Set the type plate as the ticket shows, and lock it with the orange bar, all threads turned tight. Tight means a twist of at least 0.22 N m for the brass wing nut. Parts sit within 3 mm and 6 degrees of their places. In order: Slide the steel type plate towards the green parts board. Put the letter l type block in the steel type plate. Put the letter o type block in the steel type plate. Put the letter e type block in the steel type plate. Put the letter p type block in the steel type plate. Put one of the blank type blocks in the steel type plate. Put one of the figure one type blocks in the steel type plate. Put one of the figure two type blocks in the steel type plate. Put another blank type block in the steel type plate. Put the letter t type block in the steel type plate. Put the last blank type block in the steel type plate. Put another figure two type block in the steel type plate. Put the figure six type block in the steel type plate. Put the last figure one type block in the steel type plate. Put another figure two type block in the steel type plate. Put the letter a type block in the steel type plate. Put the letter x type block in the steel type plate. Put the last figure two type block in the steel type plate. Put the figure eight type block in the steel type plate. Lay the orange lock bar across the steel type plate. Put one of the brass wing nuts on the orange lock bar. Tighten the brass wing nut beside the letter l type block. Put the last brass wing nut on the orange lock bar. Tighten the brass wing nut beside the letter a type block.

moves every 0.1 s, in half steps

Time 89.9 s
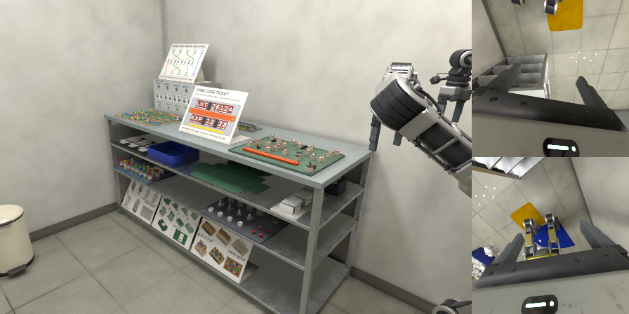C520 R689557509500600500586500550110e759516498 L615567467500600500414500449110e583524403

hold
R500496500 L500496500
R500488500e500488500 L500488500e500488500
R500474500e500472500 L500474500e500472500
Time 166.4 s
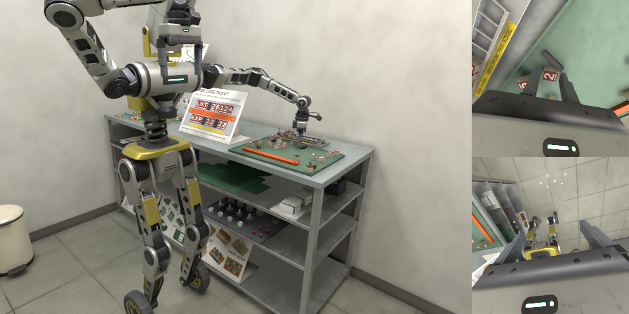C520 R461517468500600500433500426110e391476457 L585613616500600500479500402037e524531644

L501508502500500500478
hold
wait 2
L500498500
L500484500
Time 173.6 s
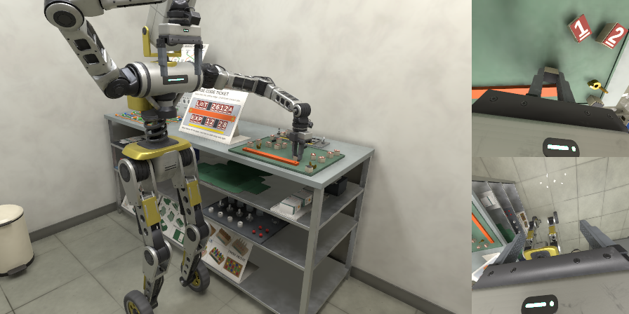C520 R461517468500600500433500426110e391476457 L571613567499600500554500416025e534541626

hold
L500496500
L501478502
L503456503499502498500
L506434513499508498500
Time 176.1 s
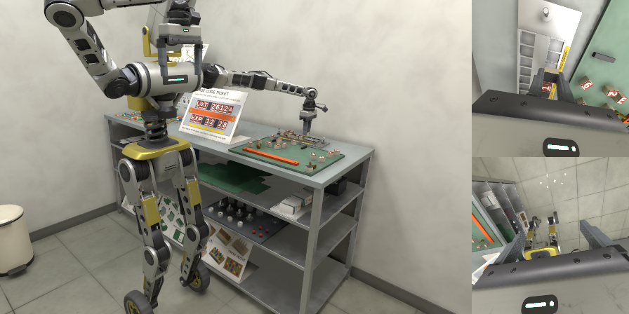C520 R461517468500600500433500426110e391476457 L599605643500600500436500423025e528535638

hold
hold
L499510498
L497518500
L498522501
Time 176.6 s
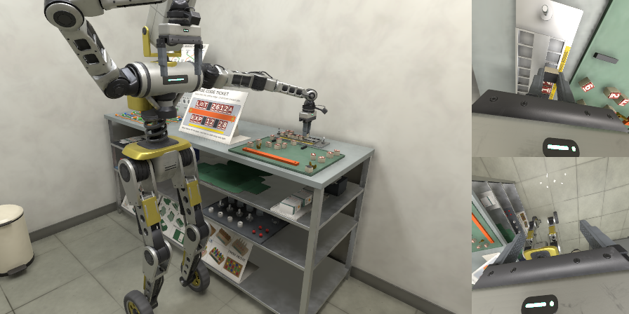C520 R461517468500600500433500426110e391476457 L599607644500600500436500423025e529536637

L500522500
L500522497
L500518500
L500514500
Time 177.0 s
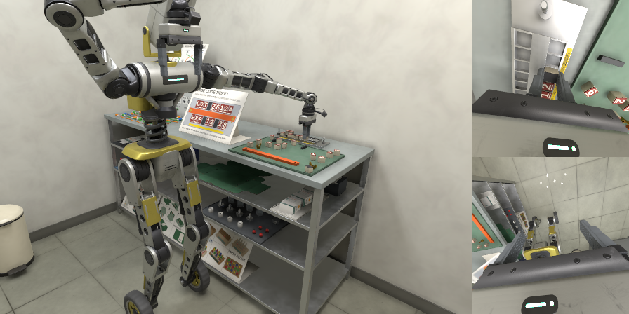C520 R461517468500600500433500426110e391476457 L599612643500600500436500423025e529538636

L500512500
hold
L500504500
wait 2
L500504500500500500510
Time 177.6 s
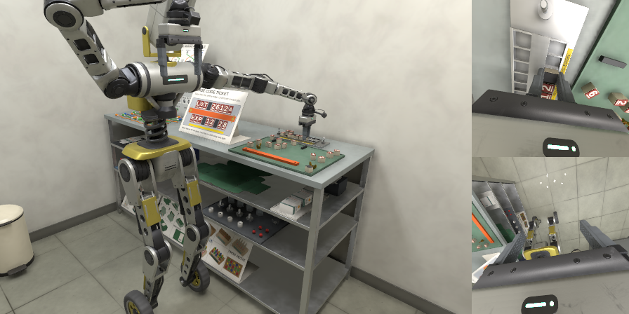C520 R461517468500600500433500426110e391476457 L599612643500600500436500423025e530539635

L500504500500500500509
hold
hold
L500488500
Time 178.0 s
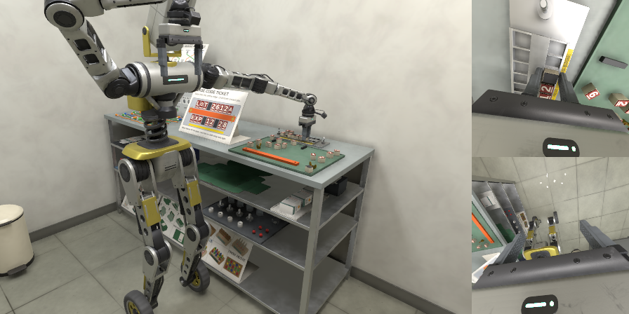C520 R461517468500600500433500426110e391476457 L599613643500600500436500423034e529539635

L500468500
L490446506
L471428515500496500503
L443432532500492500500
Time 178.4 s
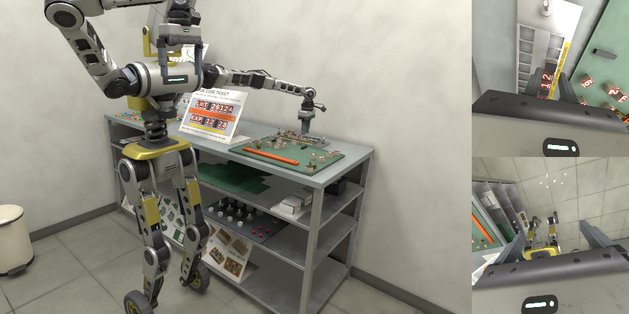C520 R461517468500600500433500426110e391476457 L596602645500600500437500422037e525532642

L412456545498492501500e423428579
L392478552498490501500e409426572
L384494556498488501500e405432559
L381500559498486501500e408440546
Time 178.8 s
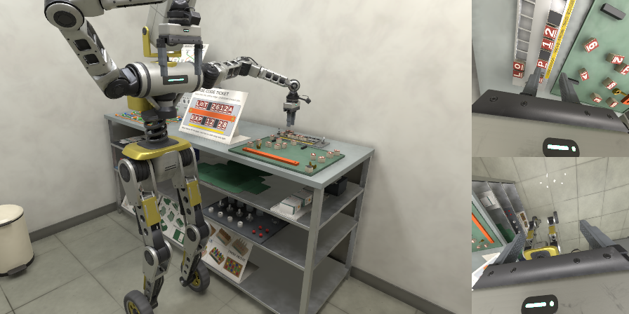C520 R461517468500600500433500426110e391476457 L578596654501600500442501419037e507517657

L383500558498486501500e408448535
L383500558498488501500e409454527
L384500559500488503500e410460518
L384500559500488500500e410466513
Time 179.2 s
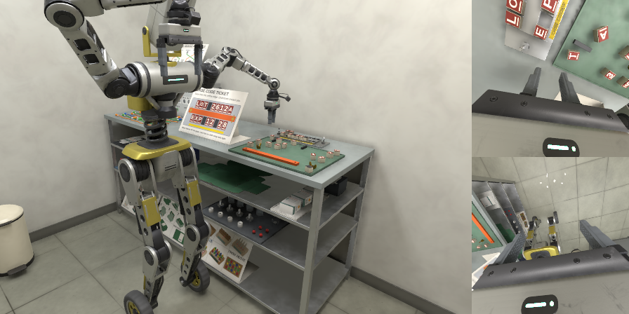C520 R461517468500600500433500426110e391476457 L550596668500600500451500413037e487506664

L386500558500488500500e410470507
L395498553498490501500e418478503
L408500546498492501500e431488500
L425502536501494502500e445492498
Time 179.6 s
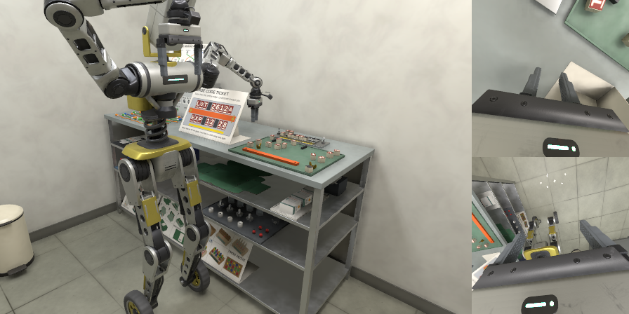C520 R461517468500600500433500426110e391476457 L528596680500600499458500409037e469502664

L444500528
L463498519
L478500511498500501500
L490500506
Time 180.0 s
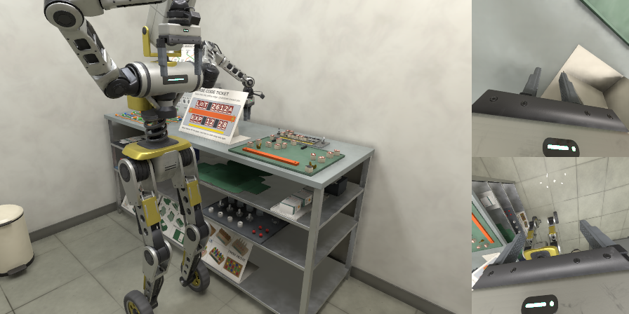C520 R461517468500600500433500426110e391476457 L519596684500600500459500409037e462501664

hold
hold
hold
B504500500
B514500501
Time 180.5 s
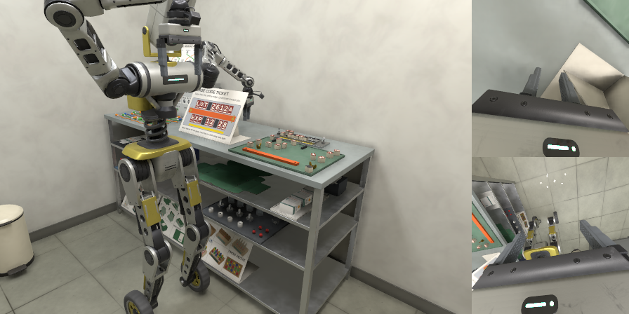C520 R461517468500600500433500426110e391476457 L518596684500600500459499409037e463501664

B528500502
B541500503
B552500503
B558500504
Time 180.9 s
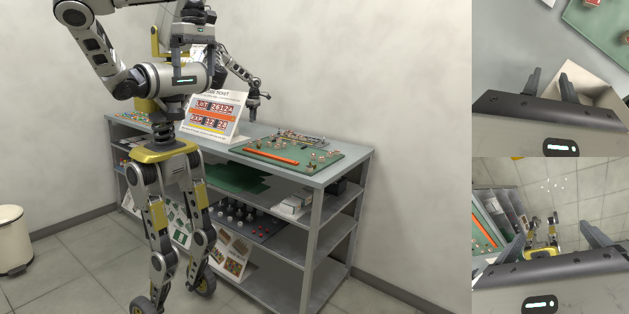C520 R471517460500600500434500425110e404476446 L527596676500600500460499408037e474501653

R502500499 B561500504
B559500504
B554501504
B544501503
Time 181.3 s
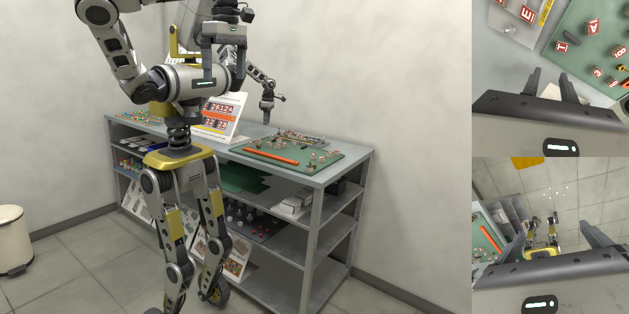C520 R494517441500600500435500424110e424476429 L547596658499600500461500408037e492501637

B532500502
B518500501
hold
hold
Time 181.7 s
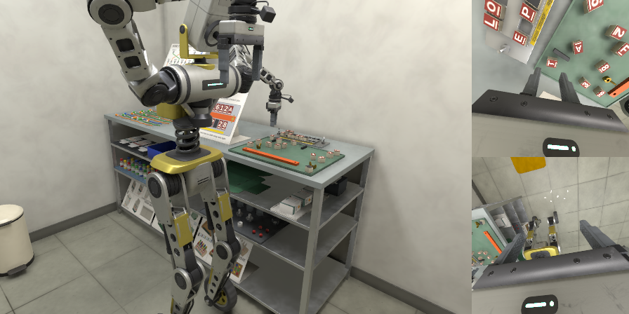C520 R502517435500600500435500424110e432476423 L554596653499600500461500408037e498501631

hold
hold
hold
hold
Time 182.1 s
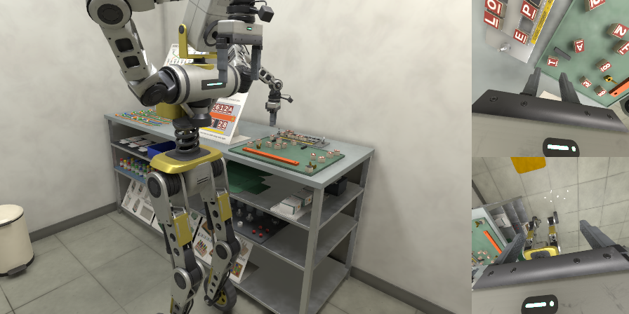C520 R501517436500600500435500424110e432476423 L554596653499600500461500408037e498501632

hold
L500520500
L499538498e519508505
L499544498e527504504
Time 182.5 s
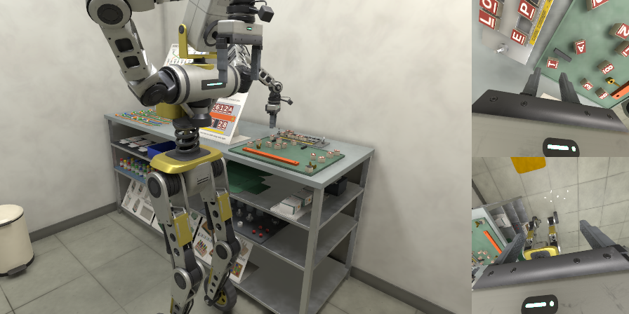C520 R501517436500600500435500424110e432476423 L554600653500600500461499408037e500502632

L498540501502500499500e524506504
L500528500
L500516500
L500506500
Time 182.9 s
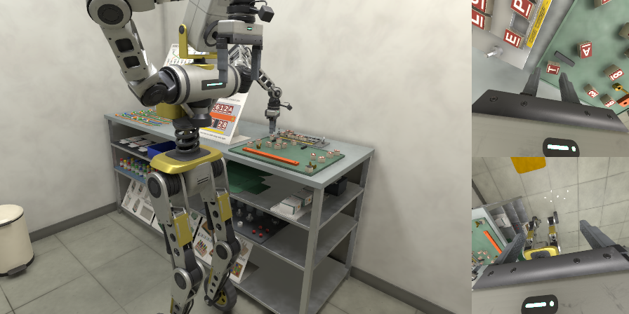C520 R501517436500600500435500424110e432476423 L554606653500600500461500408037e503503633

hold
hold
L502506493
L504510489500498500500
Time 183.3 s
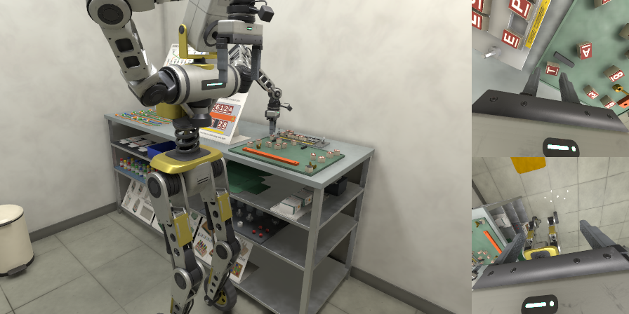C520 R501517436500600500435500424110e432476423 L554607653500600500461500408037e504504633

L504516492
L502518499
L500522500
L500522500
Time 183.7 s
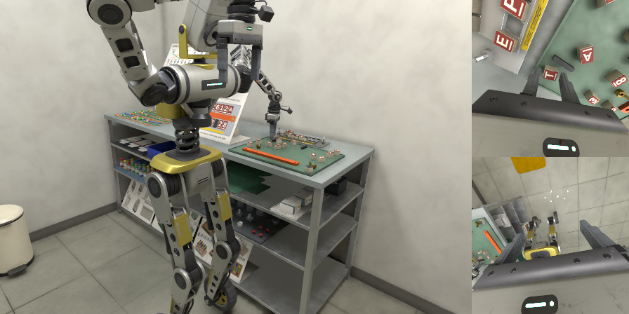C520 R501517436500600500435500424110e432476423 L554612652500600500462500407037e506505633

L500518500
L500508500500500500478
L500502500
hold
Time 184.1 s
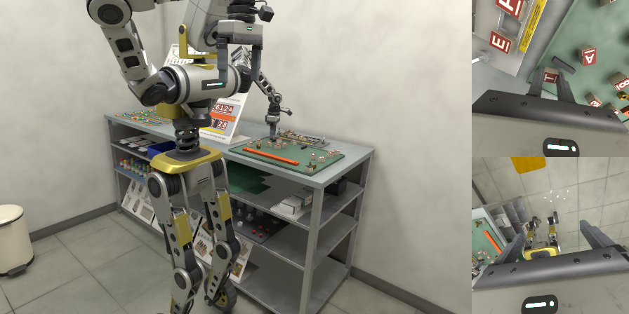C520 R501517436500600500435500424110e432476423 L554613652500600500462500407025e507507634

hold
L500498500
L500480500
L501458502
L511434507500504500500
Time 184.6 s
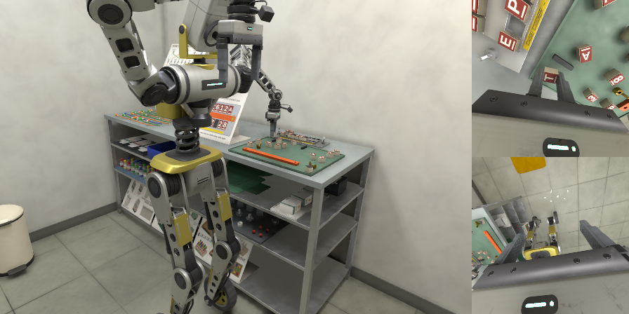C520 R501517436500600500435500424110e432476423 L554607652500600500462500408025e506504633

L528424515500510500500
L560438531500516500500
L590462545498522501500e553534510
L607484554498526501500e580554511
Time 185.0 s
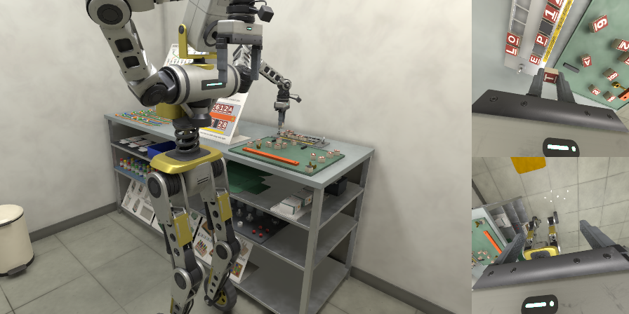C520 R501517436500600500435500424110e432476423 L569596659500600499450499414025e510504633

L609500555500526500500e595562504
L594518547502522499500e593564495
L573530538502516499500
L547536526503510500500
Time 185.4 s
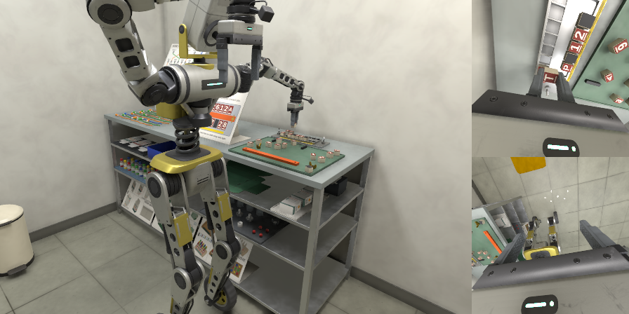C520 R501517436500600500435500424110e432476423 L586599668500600499439499421025e529518632

L526536515503506500500
L509528508
L503516503
L500508500
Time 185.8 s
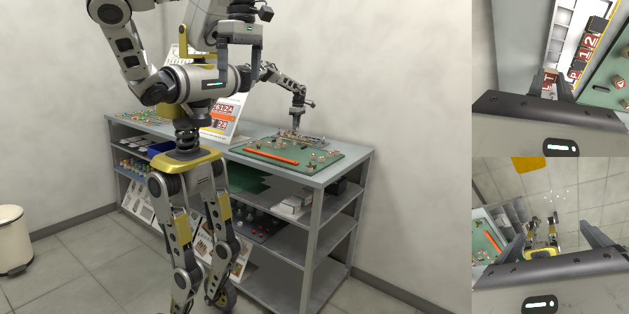C520 R501517436500600500435500424110e432476423 L589605670500600500436500423025e535523630

L500504500
L500502500
hold
hold
L499510498
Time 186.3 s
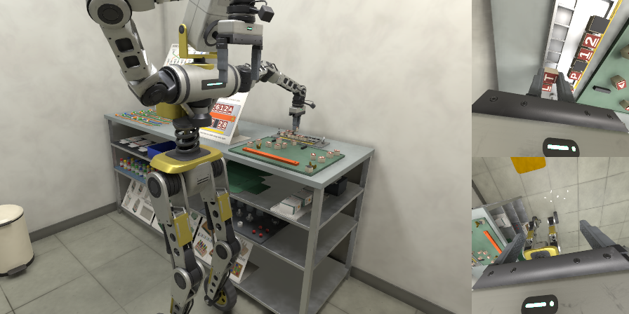C520 R501517436500600500435500424110e432476423 L589605670500600500436500423025e536523630

L499518498
L500522500
L500520500
L502520499
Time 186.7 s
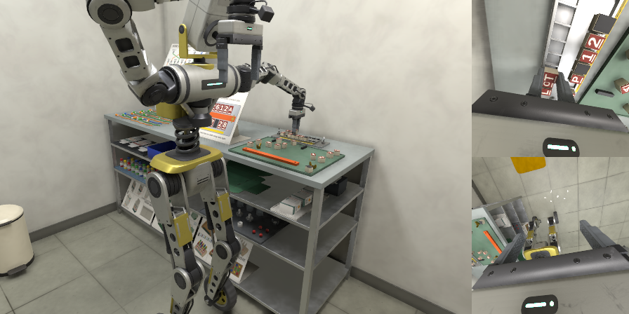C520 R501517436500600500435500424110e432476423 L589609669500600500437500423025e537525630

L500518500
L500514500
L500510500
L500506500
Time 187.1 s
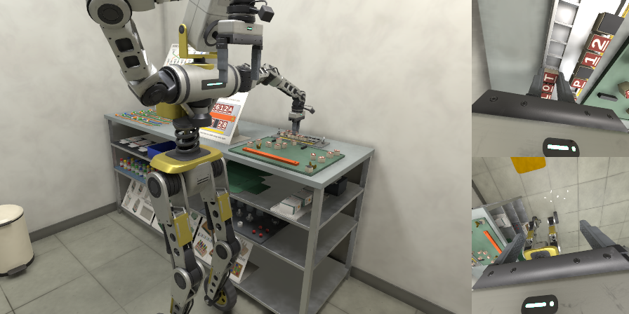C520 R501517436500600500435500424110e432476423 L589612669500600500437500423025e538526629

hold
hold
L500504500500500500510
L500504500500500500509
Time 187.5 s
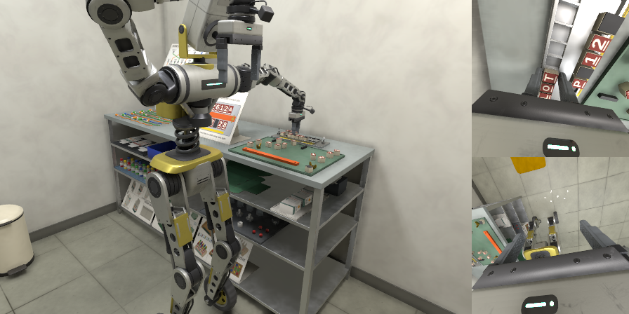C520 R501517436500600500435500424110e432476423 L589613669500600500436500423035e538527629

hold
hold
L500496500
L500478500
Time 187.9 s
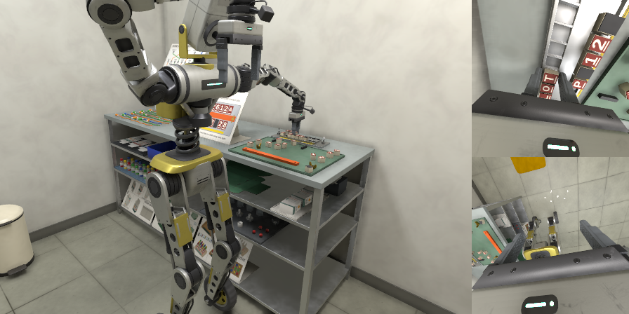C520 R501517436500600500435500424110e432476423 L589613669500600500436500423034e538527629

L498456494500498500503
L496440470500492500500
L494436440500486500500
L493454404500480500500e450438508
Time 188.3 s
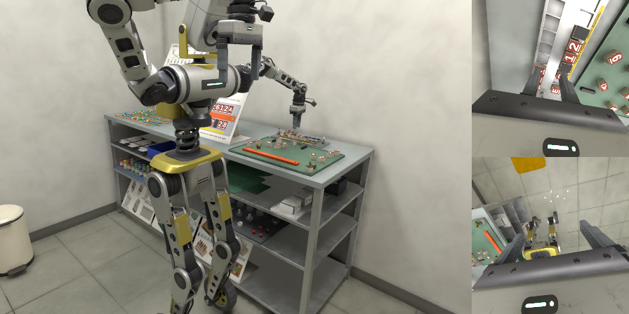C520 R501517436500600500435500424110e432476423 L588600660500600501442500418037e531516631

L491478380500476500500e457446502
L491492367499472498500e472454497
L488498364497470500500
L488502364498468501500
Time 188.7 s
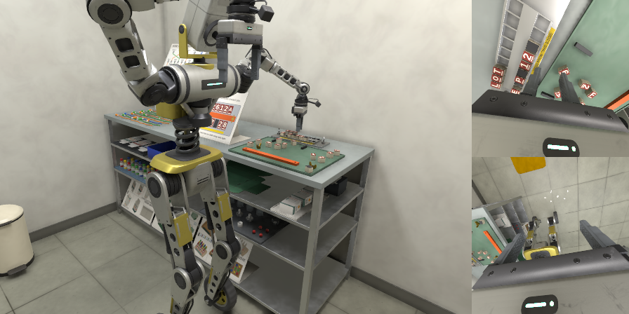C520 R501517436500600500435500424110e432476423 L586598632500600500460501408037e525506631

L488502364498466501500
L488502364498464501500e519486489
L488502367498464501500
L488502367497464500500
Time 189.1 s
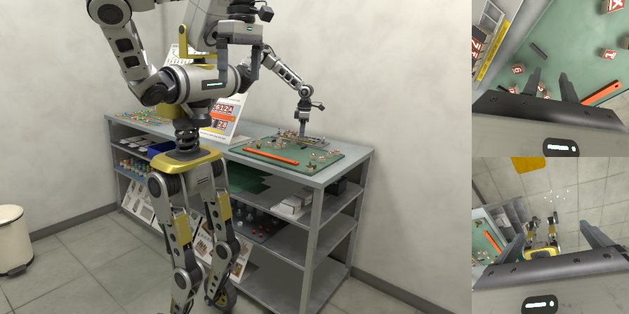C520 R501517436500600500435500424110e432476423 L583598604500600501485501401037e529502628

L489502366497464500500
L489500366500464500500
L488500367500466500500e559548487
L488500367498466501500
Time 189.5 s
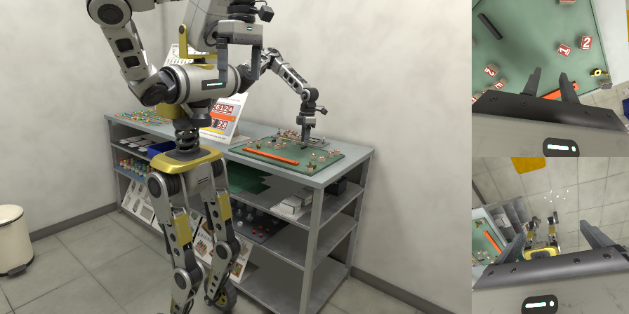C520 R501517436500600500435500424110e432476423 L581598578500600501507501400037e540507625

L491500367498468501500
L491502367500470500500
L489504368499472498500
L489512384499476498500
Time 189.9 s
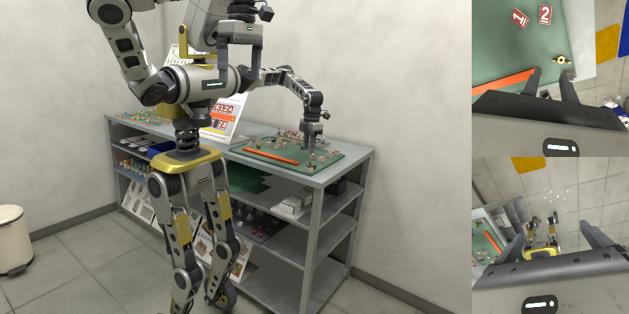C520 R501517436500600500435500424110e432476423 L579598550500600500528500404037e557527616

L493522407500480500500
L496530439498488501500
L496534464498494501500
L498528486
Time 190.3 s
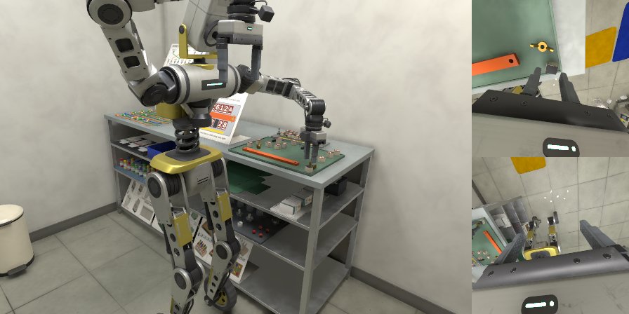C520 R501517436500600500435500424110e432476423 L577605535500600500538500407037e565541606

L499518496
L500508500
hold
hold
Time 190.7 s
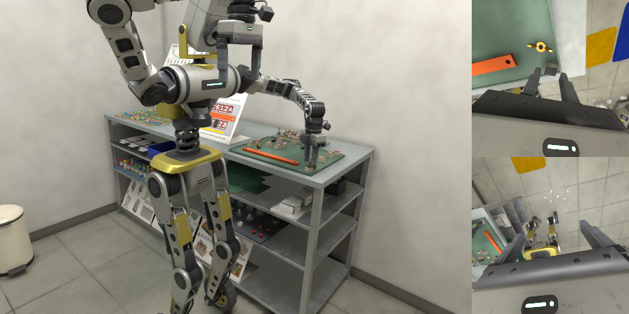C520 R501517436500600500435500424110e432476423 L577607535500600500538500407037e565542605

L500514500
L502526499
L502530499502498499500
L500526500
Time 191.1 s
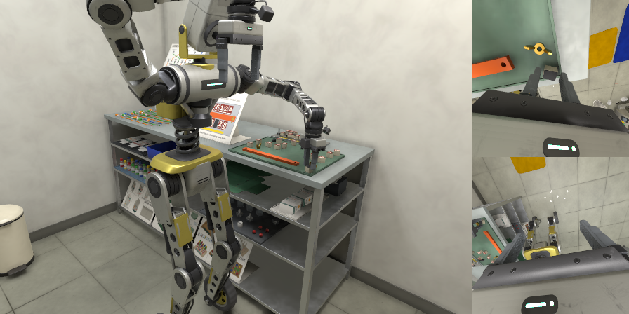C520 R501517436500600500435500424110e432476423 L578612534500600500539500408037e565544604

L500518500
L500508500500500500478
hold
hold
